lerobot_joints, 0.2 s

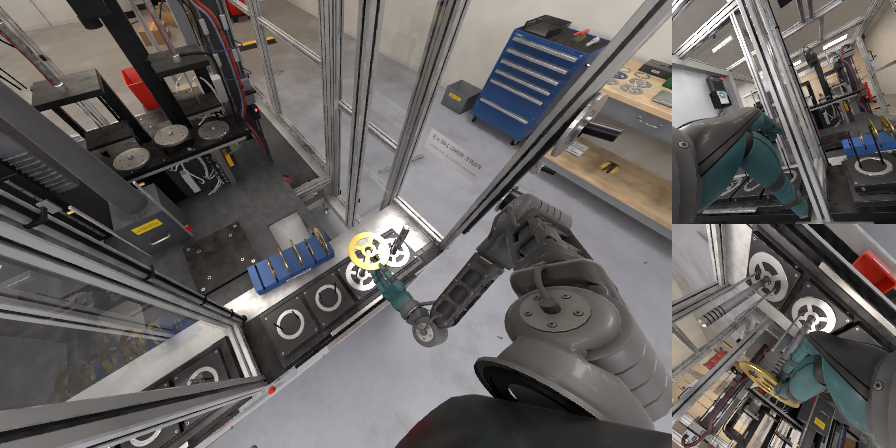R joints 30 68 -115 122 -57 -91 -55, 302 -339 298, 94 -14 33, 30 -16 -94, 0, tips 16 37 125, 21 53 126, 4 52 125, -13 47 121. L joints 12 58 -115 126 -83 -100 131, 174 183 279, 65 -17 -74, -76 -20 -62, 96, tips 15 12 123, 21 -106 124, 4 -106 125, -13 -107 122. Torso joints 638. Base. Camera 210 -48 986, 38 -37 -85, -70 -72 0
{"right_j1.pos": 30.3, "right_j2.pos": 67.6, "right_j3.pos": -115.1, "right_j4.pos": 122.0, "right_j5.pos": -57.3, "right_j6.pos": -91.3, "right_j7.pos": -55.3, "right_grip.pos": 0, "right_thumb_x.pos": 15.5, "right_thumb_y.pos": 37.5, "right_thumb_z.pos": 124.5, "right_index_x.pos": 20.9, "right_index_y.pos": 52.8, "right_index_z.pos": 125.9, "right_middle_x.pos": 4.3, "right_middle_y.pos": 51.8, "right_middle_z.pos": 124.6, "right_ring_x.pos": -12.6, "right_ring_y.pos": 47.5, "right_ring_z.pos": 121.2, "left_j1.pos": 11.8, "left_j2.pos": 57.7, "left_j3.pos": -115.4, "left_j4.pos": 125.6, "left_j5.pos": -82.6, "left_j6.pos": -100.4, "left_j7.pos": 130.5, "left_grip.pos": 100, "left_thumb_x.pos": 15.0, "left_thumb_y.pos": 12.0, "left_thumb_z.pos": 123.1, "left_index_x.pos": 21.1, "left_index_y.pos": -105.7, "left_index_z.pos": 124.2, "left_middle_x.pos": 4.0, "left_middle_y.pos": -106.2, "left_middle_z.pos": 125.3, "left_ring_x.pos": -12.6, "left_ring_y.pos": -106.9, "left_ring_z.pos": 121.5, "t1.pos": 637.7, "forward.pos": 0.0, "left.pos": 0.0, "turn_left.pos": 0.0}

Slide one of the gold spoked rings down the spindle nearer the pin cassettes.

{"right_j1.pos": 29.0, "right_j2.pos": 64.7, "right_j3.pos": -114.7, "right_j4.pos": 117.6, "right_j5.pos": -57.4, "right_j6.pos": -91.7, "right_j7.pos": -53.5, "right_grip.pos": 0, "right_thumb_x.pos": 15.9, "right_thumb_y.pos": 69.6, "right_thumb_z.pos": 108.5, "right_index_x.pos": 19.1, "right_index_y.pos": 31.1, "right_index_z.pos": 115.5, "right_middle_x.pos": 4.6, "right_middle_y.pos": 46.4, "right_middle_z.pos": 121.8, "right_ring_x.pos": -12.0, "right_ring_y.pos": 45.6, "right_ring_z.pos": 120.4, "left_j1.pos": 11.8, "left_j2.pos": 57.7, "left_j3.pos": -115.4, "left_j4.pos": 125.6, "left_j5.pos": -82.6, "left_j6.pos": -100.3, "left_j7.pos": 130.5, "left_grip.pos": 100, "left_thumb_x.pos": 15.0, "left_thumb_y.pos": 12.0, "left_thumb_z.pos": 123.1, "left_index_x.pos": 21.1, "left_index_y.pos": -105.6, "left_index_z.pos": 124.2, "left_middle_x.pos": 4.0, "left_middle_y.pos": -106.2, "left_middle_z.pos": 125.3, "left_ring_x.pos": -12.6, "left_ring_y.pos": -106.9, "left_ring_z.pos": 121.5, "t1.pos": 637.8, "forward.pos": 0.0, "left.pos": 0.1, "turn_left.pos": 0.0}
